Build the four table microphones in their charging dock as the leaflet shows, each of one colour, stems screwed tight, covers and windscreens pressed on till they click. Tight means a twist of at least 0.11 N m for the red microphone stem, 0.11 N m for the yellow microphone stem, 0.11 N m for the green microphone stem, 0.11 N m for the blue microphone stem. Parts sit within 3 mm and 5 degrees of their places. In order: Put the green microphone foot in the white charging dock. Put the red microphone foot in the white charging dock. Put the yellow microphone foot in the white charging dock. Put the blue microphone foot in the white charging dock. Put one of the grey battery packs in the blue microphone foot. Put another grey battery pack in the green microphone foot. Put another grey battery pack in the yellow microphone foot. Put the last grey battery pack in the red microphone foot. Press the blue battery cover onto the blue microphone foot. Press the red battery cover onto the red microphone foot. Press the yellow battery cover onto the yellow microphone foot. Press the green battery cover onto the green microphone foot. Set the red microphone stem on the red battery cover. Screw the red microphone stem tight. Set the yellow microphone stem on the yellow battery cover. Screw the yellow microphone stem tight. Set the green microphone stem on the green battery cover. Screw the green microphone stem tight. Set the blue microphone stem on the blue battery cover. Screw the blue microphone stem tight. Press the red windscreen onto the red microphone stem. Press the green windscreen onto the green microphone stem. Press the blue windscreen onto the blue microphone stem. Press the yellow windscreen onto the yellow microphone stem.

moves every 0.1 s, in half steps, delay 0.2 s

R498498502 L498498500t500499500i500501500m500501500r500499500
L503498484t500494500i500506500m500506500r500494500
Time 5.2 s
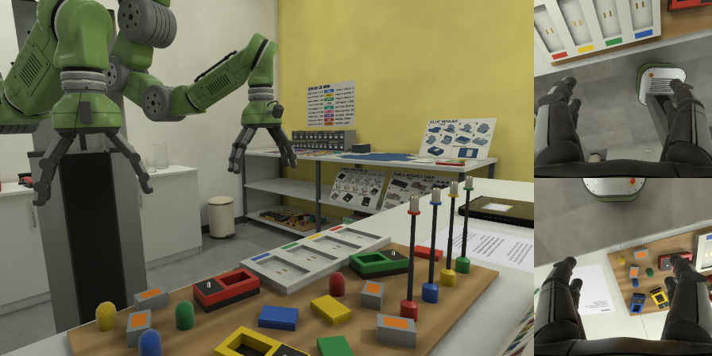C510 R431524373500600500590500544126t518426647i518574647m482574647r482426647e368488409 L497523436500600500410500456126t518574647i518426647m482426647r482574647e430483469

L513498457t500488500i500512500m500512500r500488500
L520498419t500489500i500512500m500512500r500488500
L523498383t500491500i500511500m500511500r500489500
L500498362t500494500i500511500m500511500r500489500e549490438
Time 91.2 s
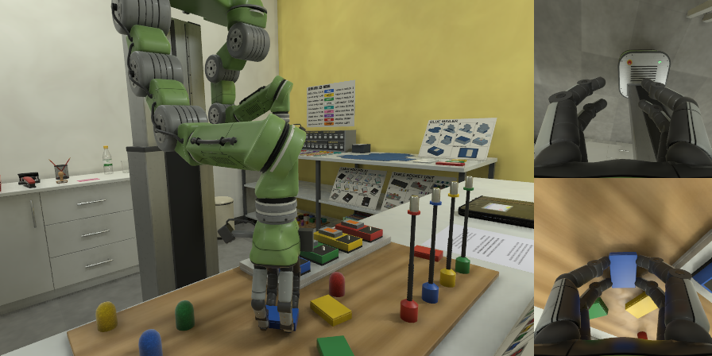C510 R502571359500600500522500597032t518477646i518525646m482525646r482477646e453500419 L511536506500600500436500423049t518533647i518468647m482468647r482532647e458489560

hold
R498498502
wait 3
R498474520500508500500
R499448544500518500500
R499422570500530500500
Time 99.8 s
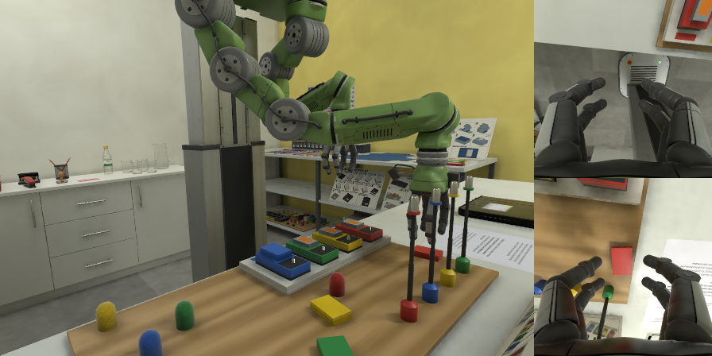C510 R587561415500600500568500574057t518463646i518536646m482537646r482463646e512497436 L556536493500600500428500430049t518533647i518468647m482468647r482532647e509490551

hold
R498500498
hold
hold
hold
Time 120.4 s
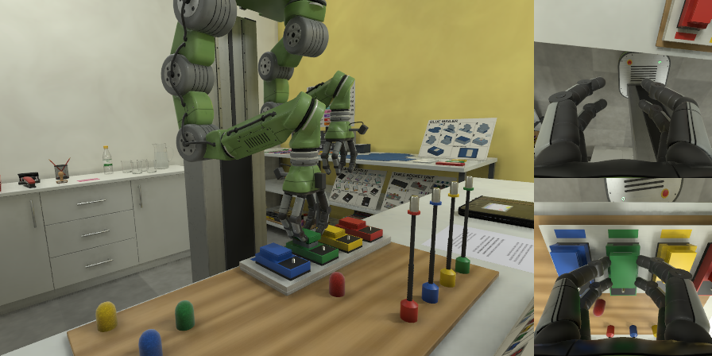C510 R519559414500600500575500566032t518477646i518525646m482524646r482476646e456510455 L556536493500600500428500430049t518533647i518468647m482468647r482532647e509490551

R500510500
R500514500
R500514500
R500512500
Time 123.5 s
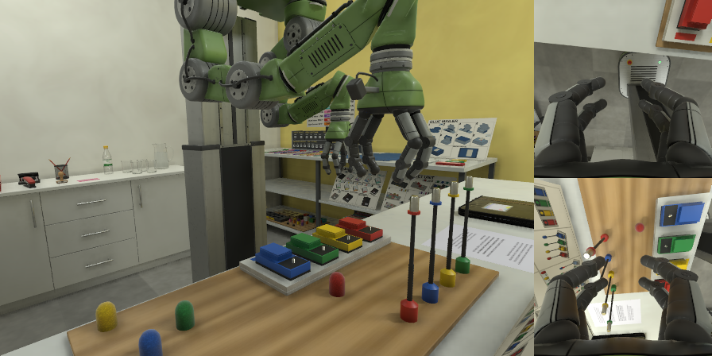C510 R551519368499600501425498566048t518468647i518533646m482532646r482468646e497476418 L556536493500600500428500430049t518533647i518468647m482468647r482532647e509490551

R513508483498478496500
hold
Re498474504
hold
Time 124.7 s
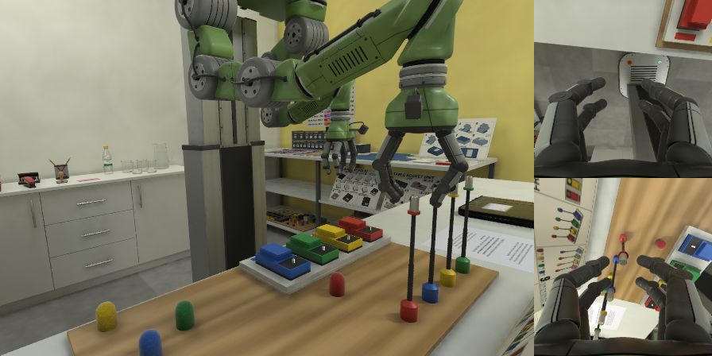C510 R554528363500600500414500551034t518476647i518526647m482525647r482475647e500480415 L556536493500600500428500430049t518533647i518468647m482468647r482532647e509490551

R500500502t500505500i500495500m500495500r500505500
Rt500505500i500495500m500494500r500506500
Rt500505500i500495500m500494500r500506500
Rt500505500i500495500m500494500r500506500
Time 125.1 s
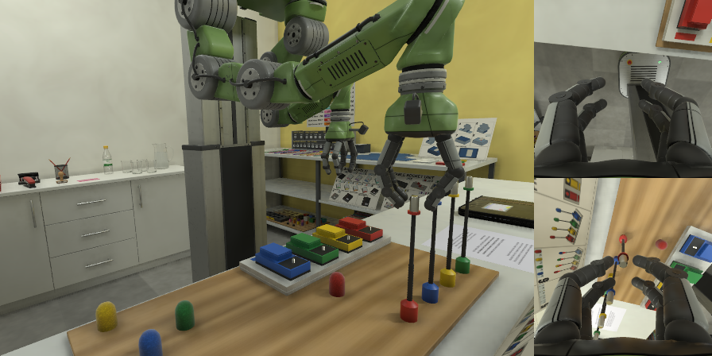C510 R554528363500600500414500551022t518482647i518520647m482519647r482481647e500480416 L556536493500600500428500430049t518533647i518468647m482468647r482532647e509490551

Rt500505500i500495500m500494500r500506500
Rt500505500i500495500m500494500r500506500
Rt500505500i500495500m500494500r500506500
Rt500501500i500499500m500494500r500506500
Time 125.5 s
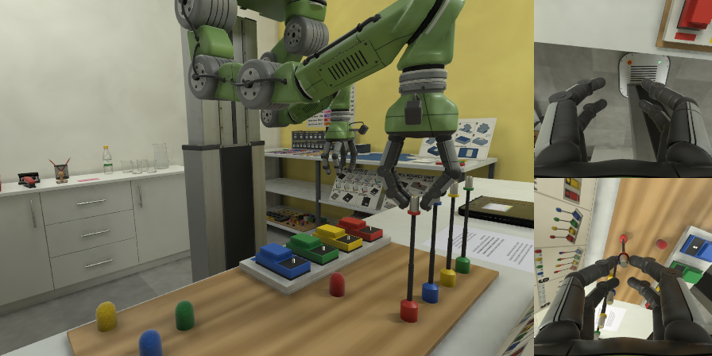C510 R554528363500600500414500551010t518488647i518514647m482512647r482489647e500480416 L556536493500600500428500430049t518533647i518468647m482468647r482532647e509490551

Rt500500499m500494499r500505499
Rt500509496i500486495m500489495r500511495
Rt500518491i500475487m500479487r500521487
Rt500524487i500466480m500471480r500530480
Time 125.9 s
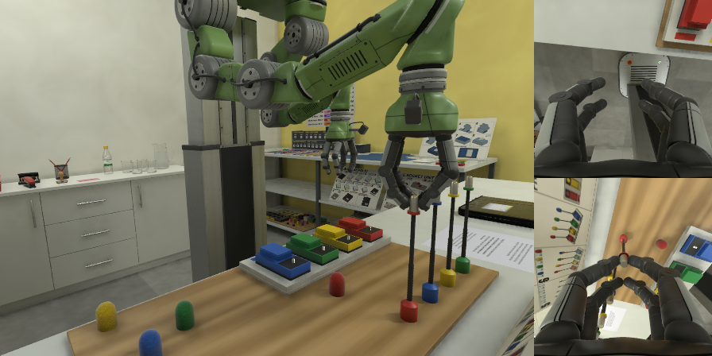C510 R554528363500600500414500551010t518488647i518514647m482507647r482493647e500480416 L556536493500600500428500430049t518533647i518468647m482468647r482532647e509490551

R498488502i500467481
R498474504500498500500m500473482r500528482
R499454518500486500500t500522488
R499436536500470500500
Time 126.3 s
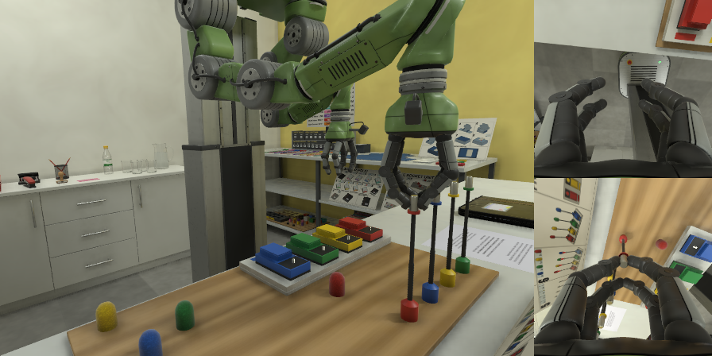C510 R554527363500600500414500551005t518491646i518512646m482505645r482495645e500479416 L556536493500600500428500430049t518533647i518468647m482468647r482532647e509490551

R499432560500450500500
R500440578500434502500
R501464596500420502500
R502484606500410502500
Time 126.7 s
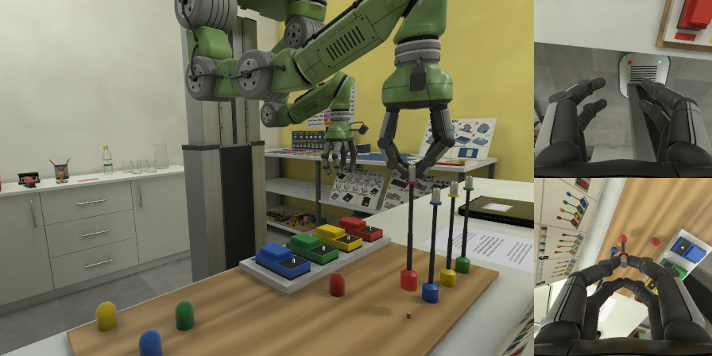C510 R555515371501600500404501527005t518491646i518512647m482505645r482495645e498472422 L556536493500600500428500430049t518533647i518468647m482468647r482532647e509490551

R500498612502404502500e474504554
R500500612502404502500e476518548 Le500500500
R500502612502404502500e477520544
R502500610502404502500e477514542 Le500496500
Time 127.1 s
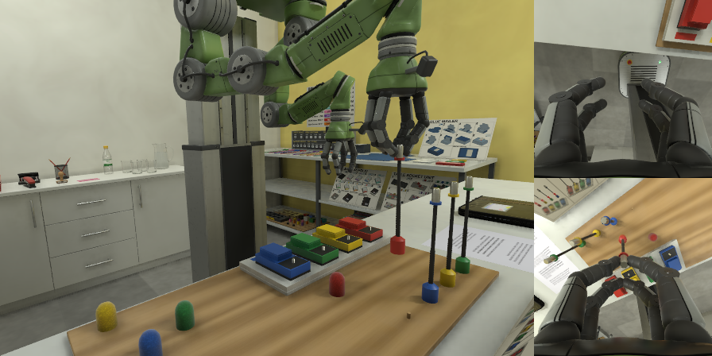C510 R555512393500600499406500465005t518491646i518512646m482505645r482495645e492473433 L556536493500600500428500430049t518533647i518468647m482468647r482532647e509490551

R502500612502404500500e477504538
R500500610502406500500e475502534
R498500602502414502500e482504529
R499502588502426502500e488506521
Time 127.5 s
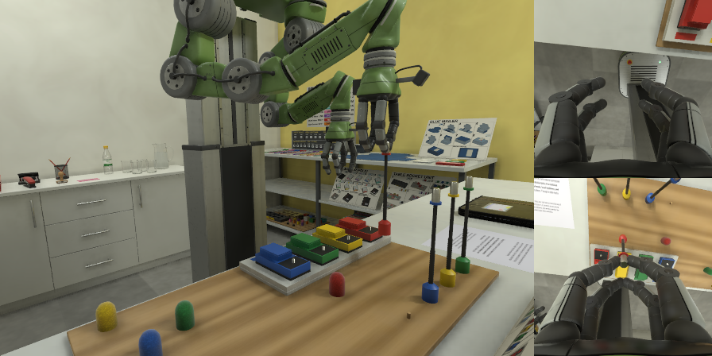C510 R556512418500600499456499410005t518491646i518512646m482505645r482495645e487475442 L556536493500600500428500430049t518533647i518468647m482468647r482532647e509490551

R501508564502444500500e493508516
R501514542502462500500e495512510 Le500500500
R498514522502480500500
R499506508502492500500
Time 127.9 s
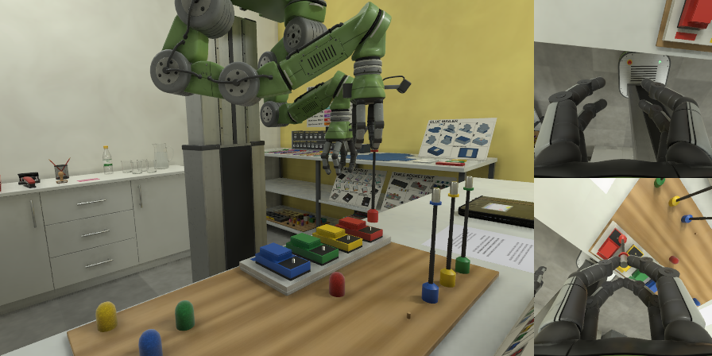C510 R556513431500600499494499400005t518491646i518512646m482505645r482495645e485477445 L556536493500600500428500430049t518533647i518468647m482468647r482532647e509490551

R498500502
hold
R498500500
R496504498
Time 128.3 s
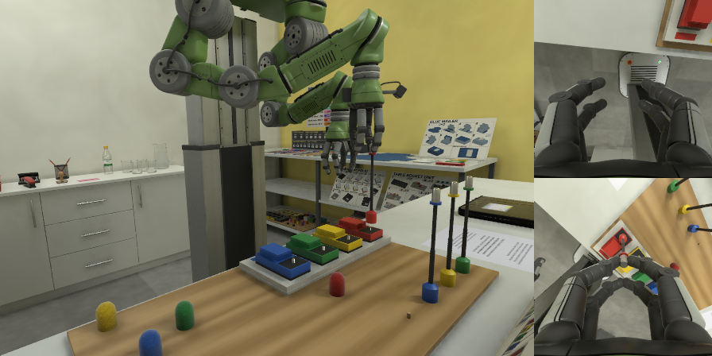C510 R556514433500600500500500400005t518491646i518512646m482505645r482495645e485477446 L556536493500600500428500430049t518533647i518468647m482468647r482532647e509490551

R496506498
R496506498
R496504498
R496504500
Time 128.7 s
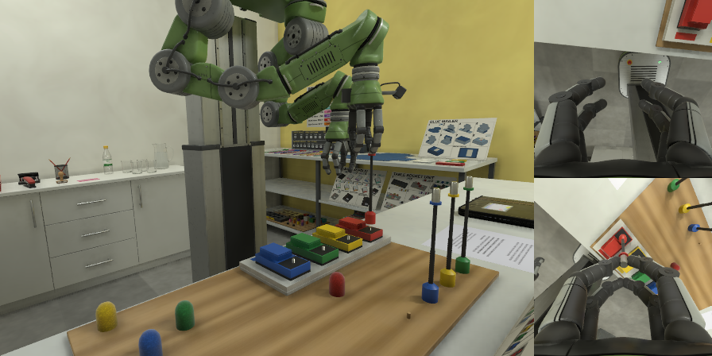C510 R556515433500600500500500400005t518491646i518512646m482505645r482495645e485478446 L556536493500600500428500430049t518533647i518468647m482468647r482532647e509490551

R498504500
hold
hold
hold
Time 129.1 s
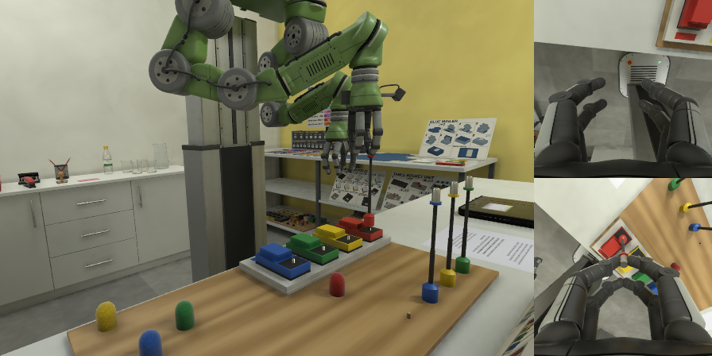C510 R556516433500600500500500400005t518491646i518512646m482505645r482495645e484479446 L556536493500600500428500430049t518533647i518468647m482468647r482532647e509490551

hold
R498500500
R500502500
R500504500
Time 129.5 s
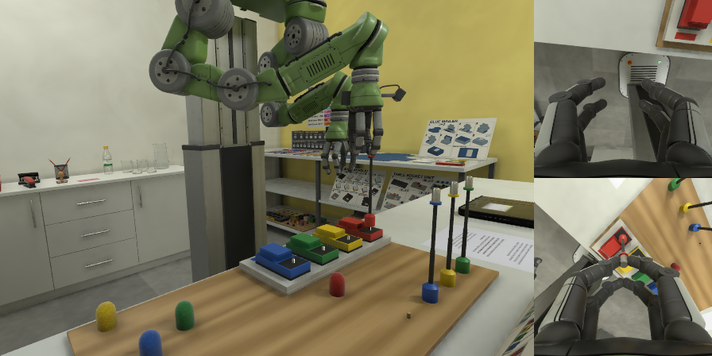C510 R556516433500600500500500400005t518491646i518512646m482505645r482495645e484479446 L556536493500600500428500430049t518533647i518468647m482468647r482532647e509490551

R498506500
R498506500
R498508500
R498506500
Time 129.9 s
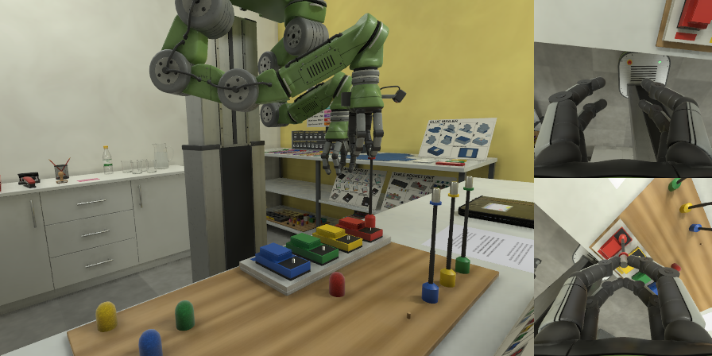C510 R556517433500600500500500400005t518491646i518512646m482505645r482495645e484480446 L556536493500600500428500430049t518533647i518468647m482468647r482532647e509490551

hold
hold
hold
hold
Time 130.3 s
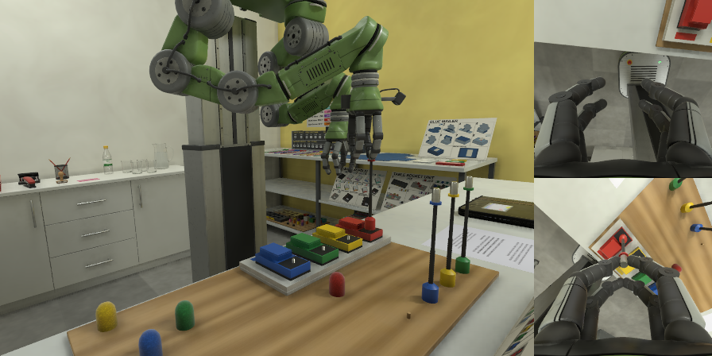C510 R556518433500600500500500400005t518491646i518512646m482505645r482495645e484480446 L556536493500600500428500430049t518533647i518468647m482468647r482532647e509490551

R498502498
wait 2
R498502502500516500500
R500504506500536500500
R503504512500570500500
R507504517500600500500e508504503
R509504517500616502500e508500503
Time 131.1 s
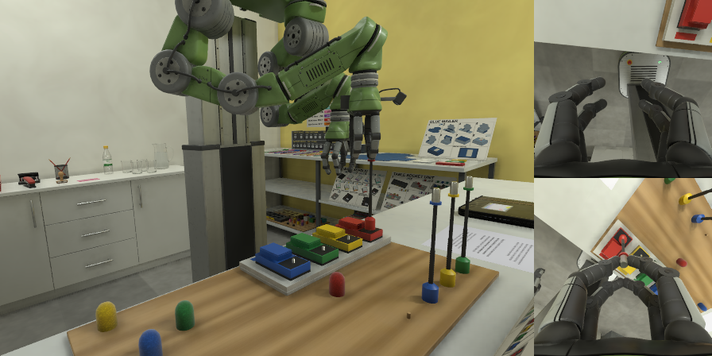C510 R556518434500600500466500406005t518491646i518512646m482505645r482495645e485482446 L556536493500600500428500430049t518533647i518468647m482468647r482532647e509490551

R511504513502620502500e510498501
R513504509502620500500e512500501
R516504507500618500500e514498501
R516504503500618500500e514498499
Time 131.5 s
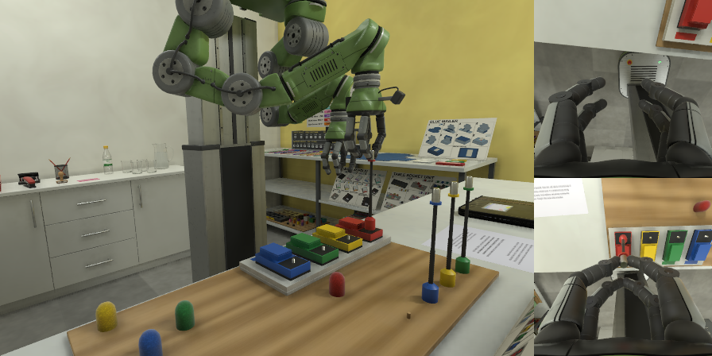C510 R559518437500600500412500453005t518491646i518512646m482505645r482495645e487481446 L556536493500600500428500430049t518533647i518468647m482468647r482532647e509489551

R518502499502620500500e516496497
R516502495502620500500e516498497
R515504491500620500500e516500495
R513504487500620500500e512498495
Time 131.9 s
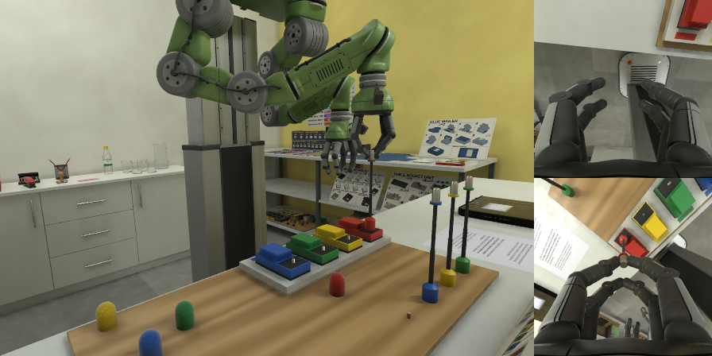C510 R563518437500600500406500534005t518491646i518512646m482505645r482495645e490480446 L556536493500600500428500430049t518533647i518468647m482468647r482532647e509489551

R509502485500620500500e510498495
R505502482502620498500e506502494
R502502480500620498500e502502494
R500502480500620500500e500502494
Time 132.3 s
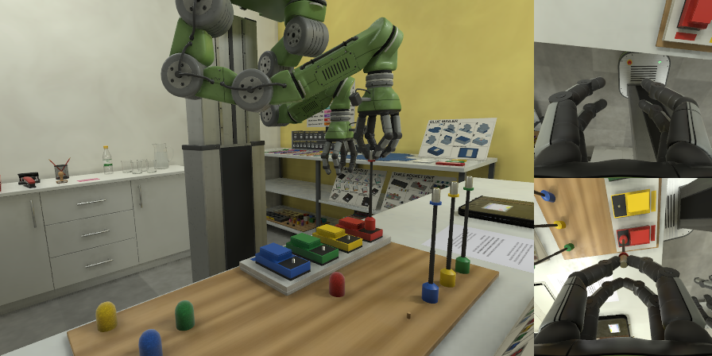C510 R565518433500600500473500596005t518491646i518512646m482505645r482495645e493480445 L556536493500600500428500430049t518533647i518468647m482468647r482532647e509489551

R495502482500620500500e498500496
R491502483500618500500e494502496
R487502483500618500500e490504497
R483502485500620500500e486506497
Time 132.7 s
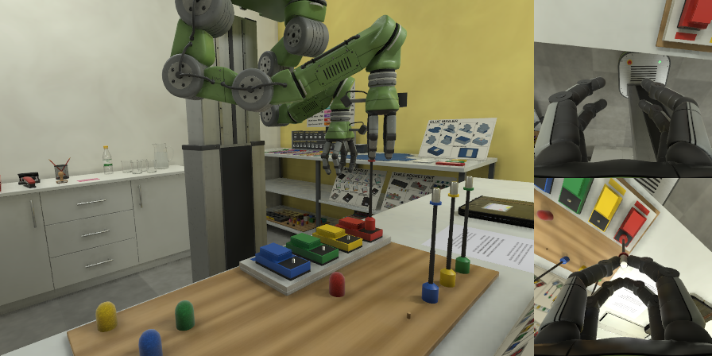C510 R565518430500600500545500590005t518491646i518512646m482505645r482495645e493479444 L556536493500600500428500430049t518533647i518468647m482468647r482532647e509489551

R481502489500620500500e484506499
R480502495500620500500e482506501
R480502498500620500500e482508503
R480502500500618500500e482508503
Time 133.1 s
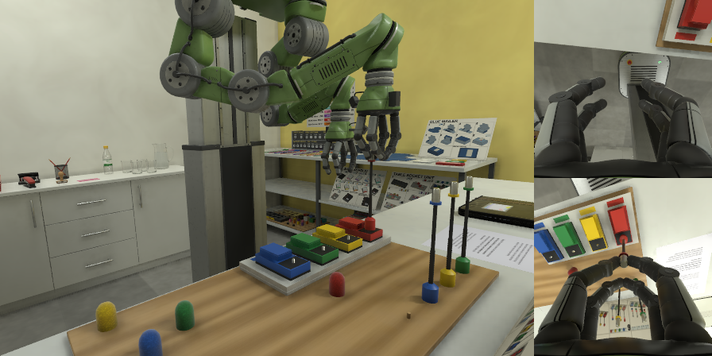C510 R561518428500600500599500516005t518491646i518512646m482505645r482495645e490480444 L556536493500600500428500430049t518533647i518468647m482468647r482532647e509489551

R480502504500620500500e482506505
R481502509500620500500e486506505
R483502513500620500500e486508505
R487502515500620500500
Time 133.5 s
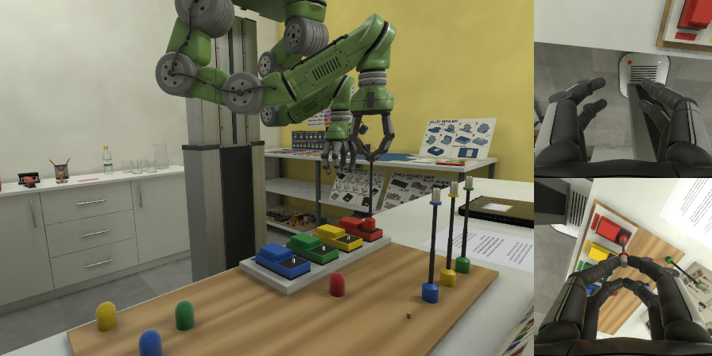C510 R558518429500600500584500446005t518491646i518512646m482505645r482495645e487482444 L556536493500600500428500430049t518533647i518468647m482468647r482532647e509489551

R489502515500610502500
R495502510500572500500
R498502504500530500500
hold
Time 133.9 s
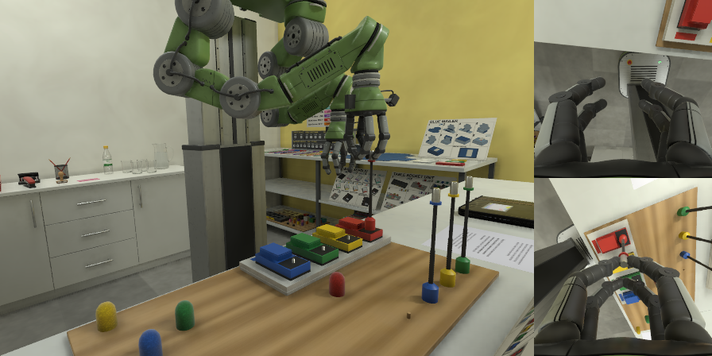C510 R556518432500600500528499404005t518491646i518512646m482505645r482495645e486484445 L556536493500600500428500430049t518533647i518468647m482468647r482532647e509490551

hold
R498502500t501516492i499474487m500479488r500522487
R498502500500494500500t500506498i500491497m500492497r500508497
R498502498500486500500t500499500i500501500m500501500r500499500
R500502496500472502500t500499500i500501500m500501500
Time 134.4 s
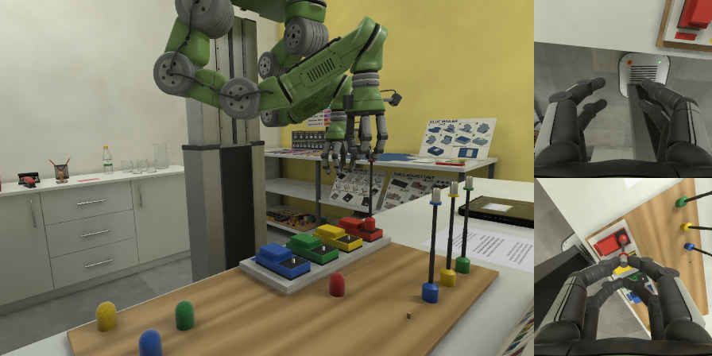C510 R556518432500600499525499403006t518491646i518512647m482505645r482495645e486484445 L556536493500600500428500430049t518533647i518468647m482468647r482532647e509490551

R503502490500436502500t500498500i500501500m500501500r500498500
R507500484500400500500t500498499i500501499m500502499r500498499
R511500485500382500500t500494500i500505500m500507500r500493500
R515498489500378500500m500508500r500492500
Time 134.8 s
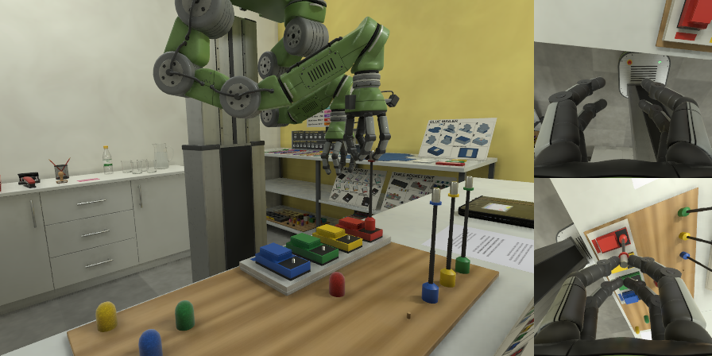C510 R557519430500600500555500416011t518488647i518515647m482507646r482492646e486482445 L556536493500600500428500430049t518533647i518468647m482468647r482532647e509490551

R517498491500378500500t500497501i500503500m500507501
R516500495500378500500t500499500i500499500m500505501r500495501e514488497
R518500499500378500500e514494497
R518498505500378498500e514498499
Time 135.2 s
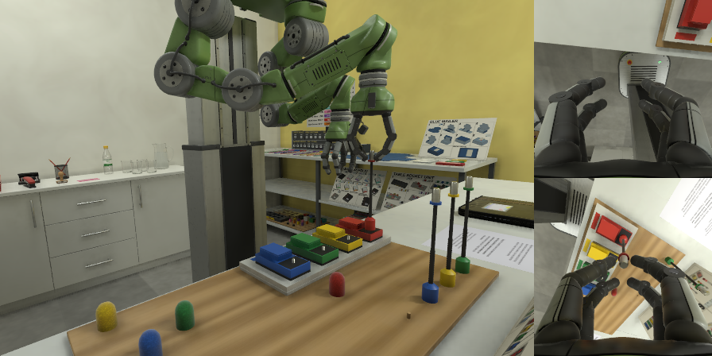C510 R560519428500600500600500498019t518483647i518519647m482515646r482485646e488478444 L556536493500600500428500430049t518533647i518468647m482468647r482532647e509490551

R516498507500378498500e512496501
R513500511500378500500e510496501
R511500515500378500500e510496503
R507500519500378500500e506500504
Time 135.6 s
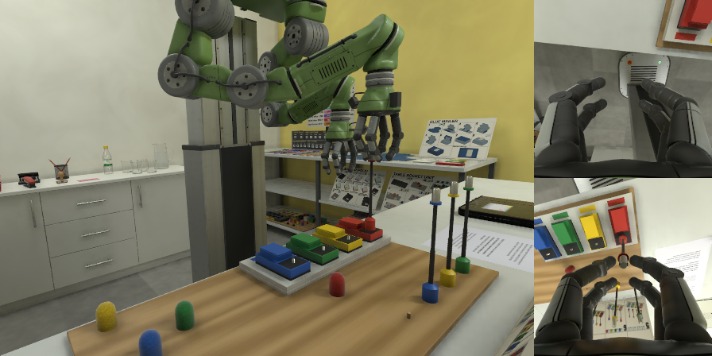C510 R564519429500600500574500568018t518483646i518517647m482517647r482483647e491477444 L556536493500600500428500430049t518533647i518468647m482468647r482532647e509489551

R503498518500378498500e502502504
R499498518500378498500e498504506
R495498518498378500500e496502506
R491500517498376500500e494502506
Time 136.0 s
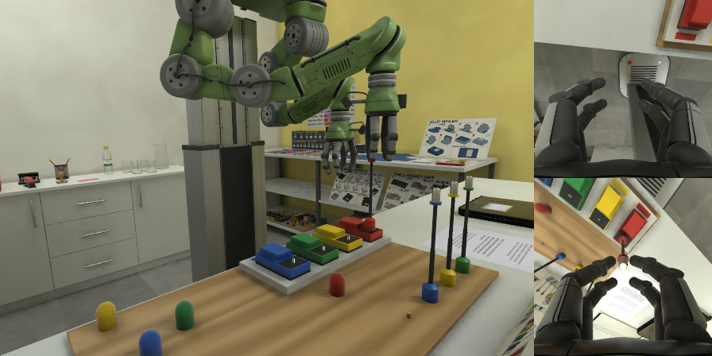C510 R565519433500600501496499600018t518483646i518517647m482517647r482483647e492477445 L556536493500600500428500430049t518533647i518468647m482468647r482532647e509490551

R487500517500376500500e490504505
R483500515500378500500e488504505
R481498509500378500500e486506503
R482500505500378500500e486508501 Le500500500
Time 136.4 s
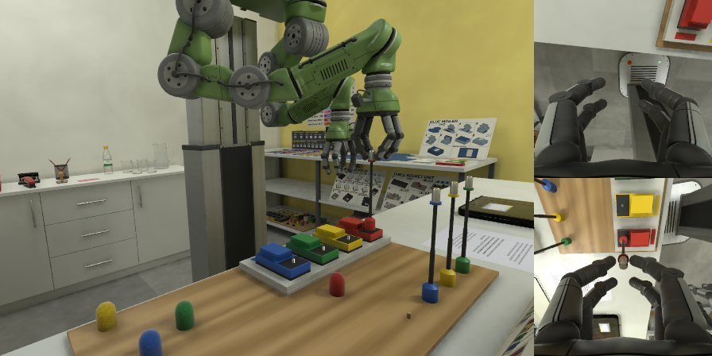C510 R563519436500600500421500561018t518483646i518517647m482517647r482483647e490478446 L556536493500600500428500430049t518533647i518468647m482468647r482532647e509490551

R480500500500378500500e486504501
R480498498500378500500e484502501
R481500493500378500500e486502499
R483500489500378500500e488504499
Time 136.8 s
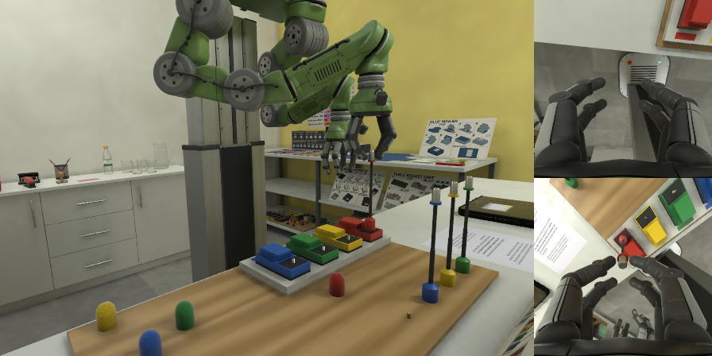C510 R559519437500600500405500468018t518483646i518517647m482517647r482483647e486479446 L556536493500600500428500430049t518533647i518468647m482468647r482532647e509489551

R485500487500376500500e490500497
R489498485500376500500e492496497
R493500481498378500500e496494498
R495500482498386500500e496490498
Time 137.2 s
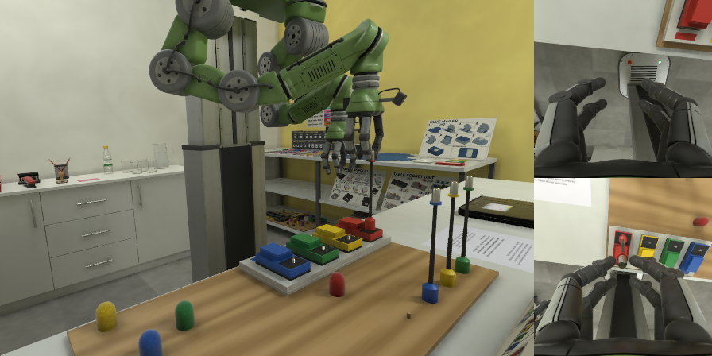C510 R557519435500600500454500411018t518483646i518517647m482517647r482483647e484479446 L556536493500600500428500430049t518533647i518468647m482468647r482532647e509489551

R499500490500426500500 Le500504498
hold
R498500500
hold
